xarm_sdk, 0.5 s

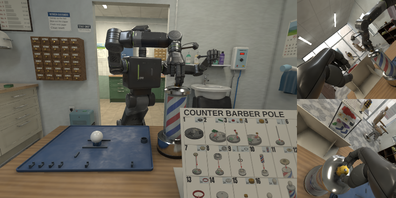R 584 -87 332, 0 0 -100, 88 -48 0, 21, tips 14 28 124, 24 64 125, 6 65 125, -10 43 56, -22 42 51. L 443 268 426, 48 -51 -71, -39 60 -69, 16, tips 15 -31 124, 21 -62 125, 4 -62 126, -12 -62 122, -28 -65 109. Base. Camera 1103 -502 397, -87 45 -22, 45 89 2
right.set_servo_cartesian([583.9, -86.8, 331.7, 179.9, 0.2, 61.0])
right.set_gripper_position(187)
right.move_thumb(14.2, 28.5, 123.9)
right.move_index(23.8, 64.4, 125.1)
right.move_middle(6.4, 64.9, 125.1)
right.move_ring(-9.7, 42.7, 55.8)
right.move_little(-21.7, 41.6, 50.6)
left.set_servo_cartesian([442.5, 268.5, 426.0, -135.8, 5.0, -141.9])
left.set_gripper_position(140)
left.move_thumb(15.2, -31.4, 124.4)
left.move_index(20.9, -62.0, 125.4)
left.move_middle(4.1, -62.3, 125.7)
left.move_ring(-12.4, -62.3, 121.7)
left.move_little(-27.7, -65.1, 109.4)
base.move(0.0, 0.0, 0.0)

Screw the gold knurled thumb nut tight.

right.set_servo_cartesian([583.8, -86.5, 331.7, 179.9, 0.2, 37.6])
right.set_gripper_position(53)
right.move_thumb(18.4, 47.2, 117.8)
right.move_index(22.3, 55.8, 122.1)
right.move_middle(5.8, 55.0, 121.2)
right.move_ring(-9.8, 43.0, 55.6)
right.move_little(-21.4, 41.6, 50.6)
left.set_servo_cartesian([442.9, 268.6, 426.0, -135.8, 5.1, -141.9])
left.move_index(20.9, -62.5, 125.6)
left.move_middle(4.1, -62.5, 125.8)
left.move_ring(-12.4, -62.2, 121.8)
left.move_little(-27.7, -65.4, 109.5)
